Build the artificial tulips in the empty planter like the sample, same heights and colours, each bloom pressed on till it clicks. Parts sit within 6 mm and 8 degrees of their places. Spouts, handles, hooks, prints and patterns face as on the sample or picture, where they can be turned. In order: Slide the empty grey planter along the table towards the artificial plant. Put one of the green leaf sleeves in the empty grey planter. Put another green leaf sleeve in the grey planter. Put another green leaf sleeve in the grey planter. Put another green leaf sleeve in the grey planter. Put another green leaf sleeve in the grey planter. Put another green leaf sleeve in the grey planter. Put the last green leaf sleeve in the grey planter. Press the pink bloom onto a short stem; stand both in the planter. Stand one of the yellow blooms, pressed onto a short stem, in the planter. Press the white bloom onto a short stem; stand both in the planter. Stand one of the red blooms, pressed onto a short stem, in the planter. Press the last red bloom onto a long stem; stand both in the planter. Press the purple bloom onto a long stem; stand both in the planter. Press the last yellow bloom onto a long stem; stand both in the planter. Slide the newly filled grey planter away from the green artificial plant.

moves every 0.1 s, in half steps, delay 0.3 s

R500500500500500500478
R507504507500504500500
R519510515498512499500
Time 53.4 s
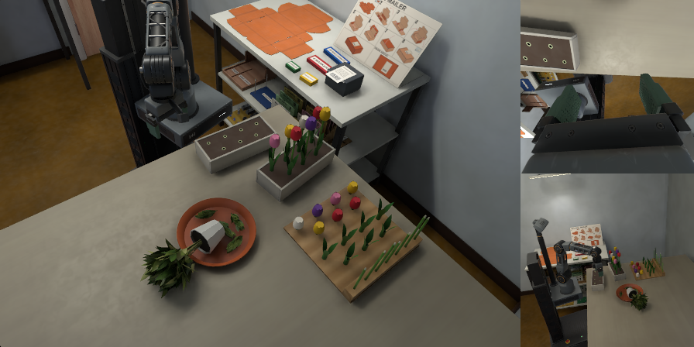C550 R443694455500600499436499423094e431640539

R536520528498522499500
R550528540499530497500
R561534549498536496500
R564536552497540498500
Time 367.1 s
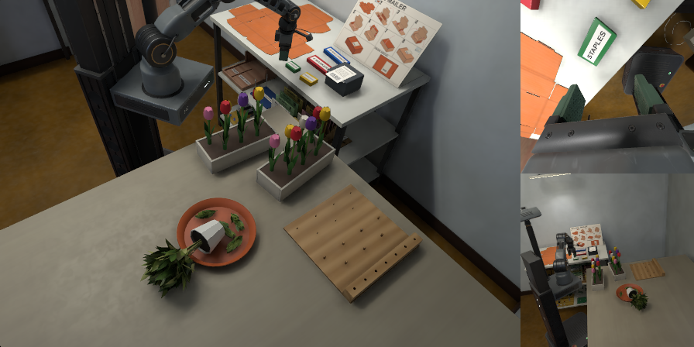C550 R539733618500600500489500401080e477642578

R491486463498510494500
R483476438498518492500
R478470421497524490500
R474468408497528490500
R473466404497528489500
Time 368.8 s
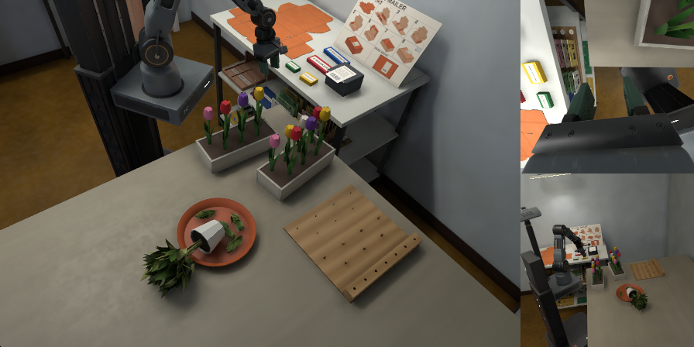C550 R520710552520596482430501429048e448609548

R472474402489528493500
R475480409488526495500
R481492431491520498500
R488502453493514498500
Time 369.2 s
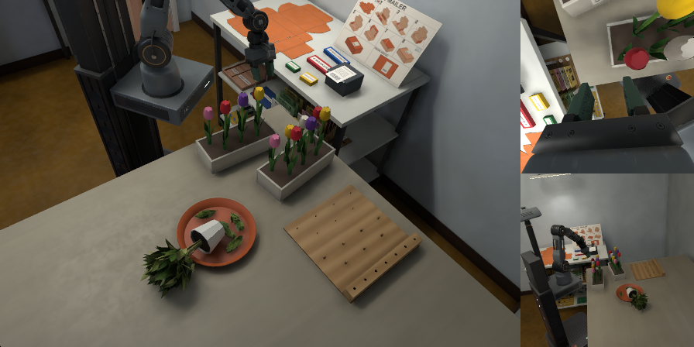C550 R514704531520594471417501445048e438605542

R494504475
hold
hold
hold
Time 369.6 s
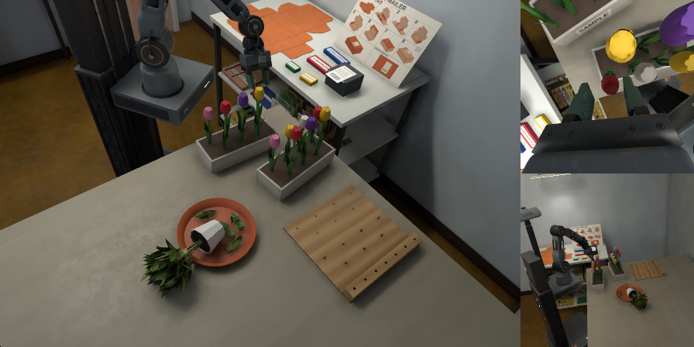C550 R510702518518591464410500456048e435604540

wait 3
R500516500
R499530498
R499544498
R500548500
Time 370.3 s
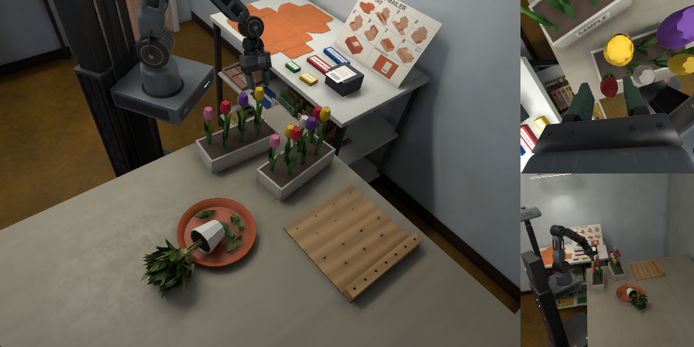C550 R510702518518591463410500456048e435604540

R500544500
R500532500
R500516500
R500506500
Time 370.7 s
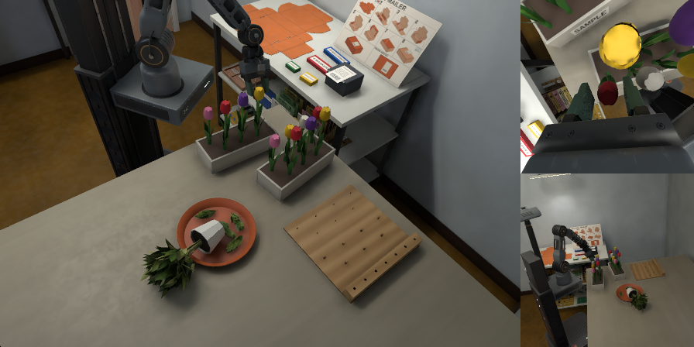C550 R510711518518591463410500456048e441606540

hold
R500500500500500500483
hold
hold
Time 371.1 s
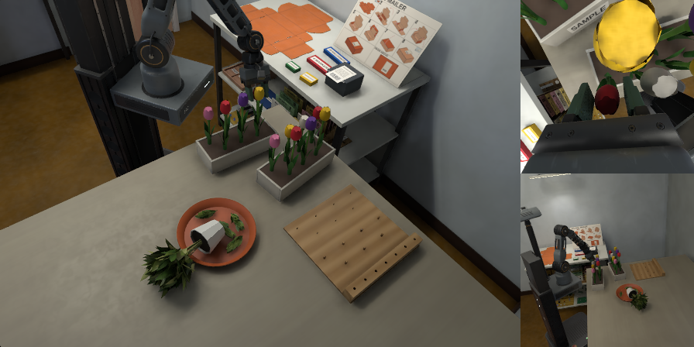C550 R510715518518591463410500456048e444607539

hold
hold
hold
hold
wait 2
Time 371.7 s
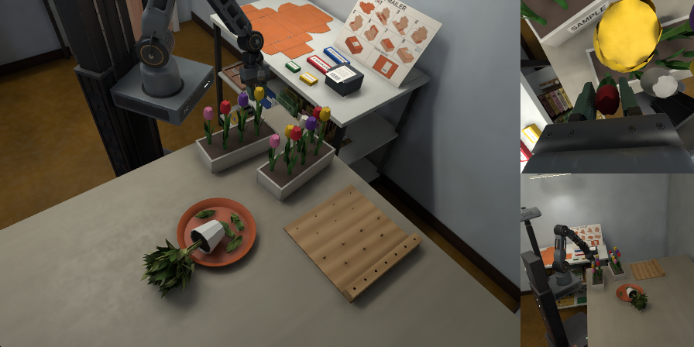C550 R510715518518591463410500456036e444607539

R504500499
R508500498
R511500497
R511500497
hold
R504500501501500498513
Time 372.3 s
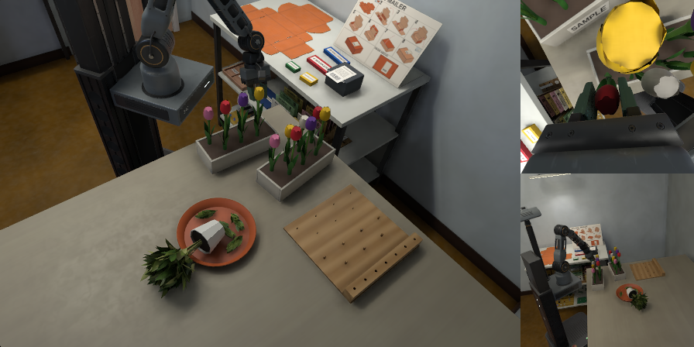C550 R511715518518591463410500456034e445607539

hold
hold
hold
hold
